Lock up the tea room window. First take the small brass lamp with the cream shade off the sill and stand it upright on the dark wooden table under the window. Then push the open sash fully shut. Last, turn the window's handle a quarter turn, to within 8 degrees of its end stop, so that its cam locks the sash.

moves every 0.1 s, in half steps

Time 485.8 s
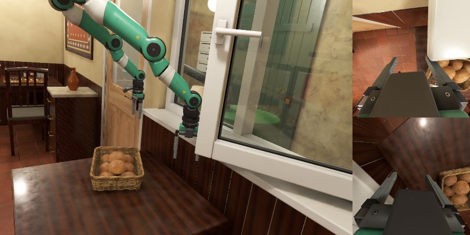C516 R522610491501600501400501506080e480504487 L448610624500600500556500417080e414504601

hold
R497510500500500497500 L497512497501500498500
R493526499500498494500 L490532494504500495500
R488542498499496492500 L483550489505500491500
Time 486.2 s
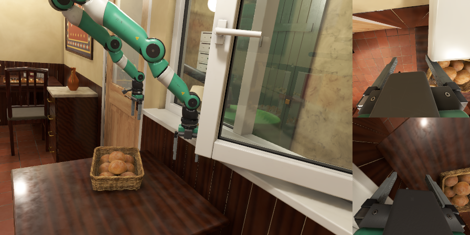C516 R521613491503600501400503506080e479505487 L447613624501600501556500417080e413506600

R488548498501496490500e439576495 L481560489505500491500e450572469
R498540499500492484500e431578495 L476562485506500490500e431592455
R514526502501488477500 L465564476508500491500
R520516501498480475500 L467554477507500488500
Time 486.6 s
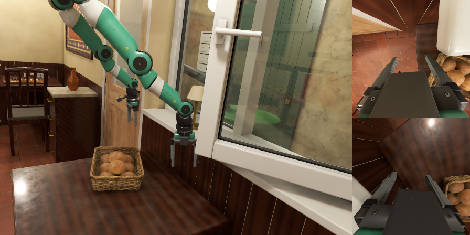C516 R522619491513599502401513501080e469517486 L442624620507600505556500417080e403519594

R514514502495470475496 L482536487510500485500
R500514500490462478500 L496516499511500483500
R492510501487458478500 L503502503513500482500
R487504503485458480500 L502494501513500482500
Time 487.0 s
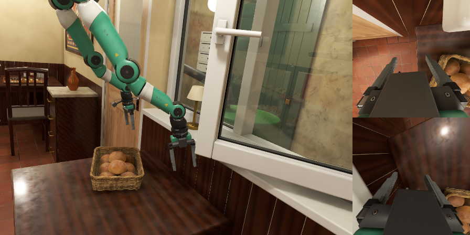C516 R522621491525597500406525478076e458526486 L441627620516598511556500417080e393528587

R486498507484458479500 L502488501511500481500
R487490510484458479500 L498484499511500483500
R485484511485460477497 L498478499511500483500
R486478514487460478500 L495474496513500482500
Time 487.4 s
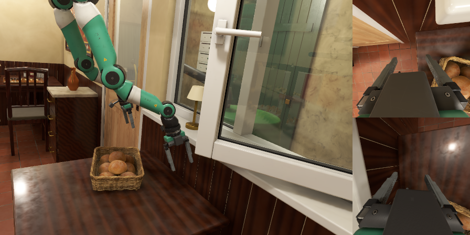C516 R520619492537593499418533454076e445533486 L441624619526595518556500417080e383534580

R484474516485460480495 L494468495511500481500
R485468518484460479500 L491462495511500481500
R485464521484460479500 L490458494511500483500
R487460525484460479500 L488454493511500483500
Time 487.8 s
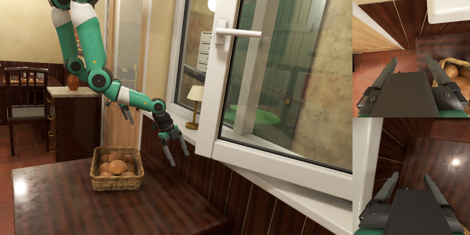C516 R517614495548588501436537433071e433537485 L439617619536590524556500417080e372537573

R488458527484460479500 L488450490511500483500
R490454531484460479500 L488446490513500482500
R489454532485460477496 L486444491513500482500
R490452536484460476500 L485444490511500483500
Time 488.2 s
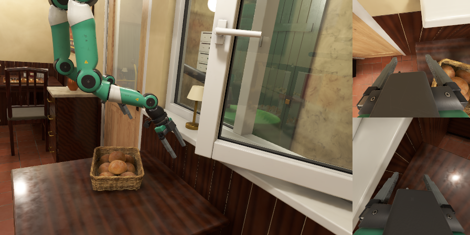C516 R515606500558581506458536417071e423538484 L437608617545584530556500417080e362538567

R491452539484460476495 L485442490511500483500
R494452542482460477500 L485442490510500485500
R496454546484460479500 L485442490510500485500
R497456550484460479500 L485442490510500485500
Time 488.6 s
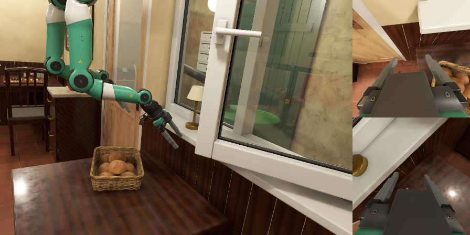C516 R514598508566574513484531406067e416538483 L435598615552578535556500417080e354538561

R499458554484460479500 L485442490509500486500
R501462558484458479500 L483442489509500486500
R504466564484458479496 L485440490509500486500
R508470572484458479500 L483442489509500486500
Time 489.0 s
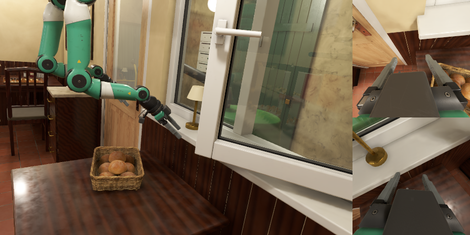C516 R514591518571567523511522403062e414538482 L432588613558572539556500417080e347536556

R509474576483460480500 L485440490509500486500
R512480583483460480500 L485442490509500486500
R514486590484458482500 L485442490509500486500
R514492592486460483500 L485446490507500488500
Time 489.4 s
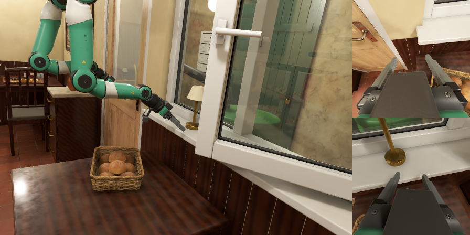C516 R516588532572561534536509407062e418538483 L429578611563565543556500417080e340534552

R514494590487464484497 L486450491506500490500
R511498574490472487497 L490460494505500491500
R508500556492478491500 L491470495
R505500535 L495482496503502497500
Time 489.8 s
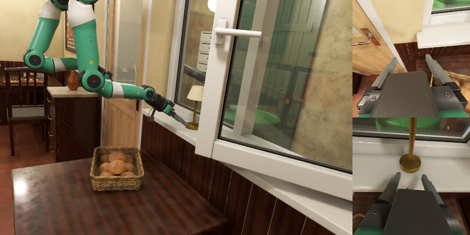C516 R518588544570558542551500414059e423538487 L427571610566561544556500417080e336532549

hold
R500500506500498500500 L500498500501500498500
hold
hold
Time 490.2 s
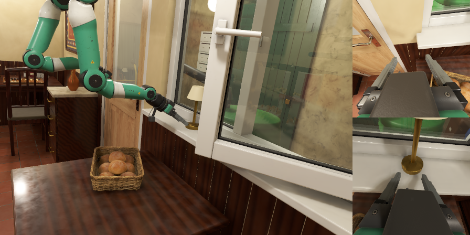C516 R518588546569558543553500415059e424538488 L427570610566560545556500417080e335532548

R502500501500500500497
R507500504
R518498510500500500489
R534498518
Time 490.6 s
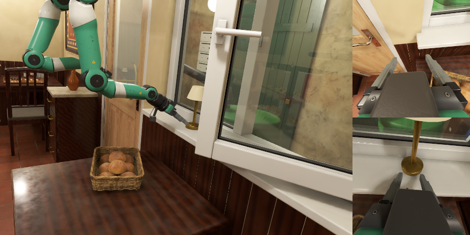C516 R520588547569558543553500415048e426538488 L427570610566560545556500417080e335532548

R548498527500500500492
R560498534
R563498537500500500496
R559498536
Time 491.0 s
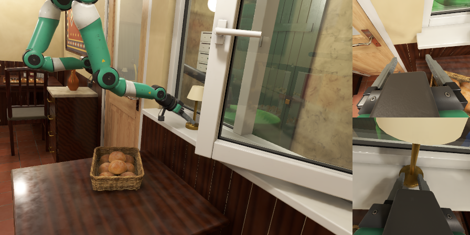C516 R529587552569558543553500415036e435535494 L427570610566560545556500417080e335532548

R548498530
R535498521
R522500514
R512500507
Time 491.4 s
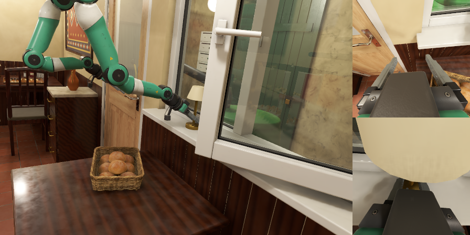C516 R535587556569558543553500415036e443532499 L427570610566560545556500417080e335532548

hold
hold
R500500500500500500464
hold
hold
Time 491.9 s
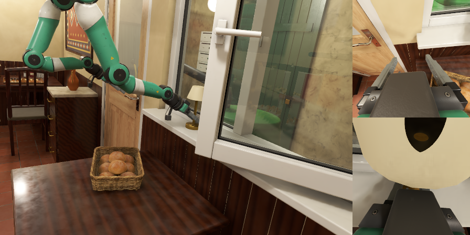C516 R536587556569558543553500415034e444531499 L427570610566560545556500417080e335532549

hold
hold
hold
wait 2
R497494500
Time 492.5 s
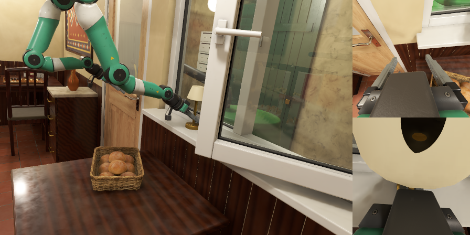C516 R536587556569558543553500415014e444531499 L427570610566560545556500417080e335532549

R494486498
R482474490
R470464480
R446464465
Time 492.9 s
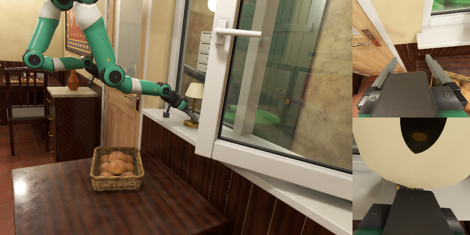C516 R532583554569558543553500415014e440533497 L427570610566560545556500417080e335532549

R425468450500502500500
R410478433
R405492418500506500500
R414512407500510500500
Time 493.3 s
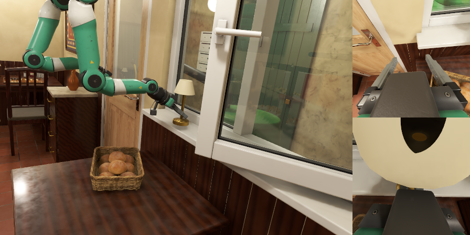C516 R517580542570558541551500414014e424538487 L427570610566560545556500417080e335532549

R427530400500514500500
R449556402500516500500
R468578408500518500500
R484600416500518500500
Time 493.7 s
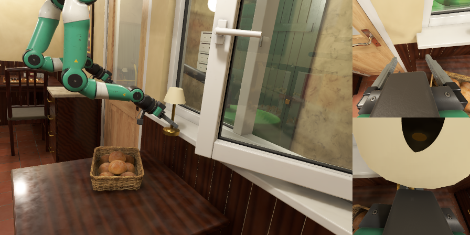C516 R509590526574558535543501410014e410538480 L427570610566560545556500417080e335532548

R495612422499520502500
R501620428497520500500
R504620430497520500500
R501610433499518502500
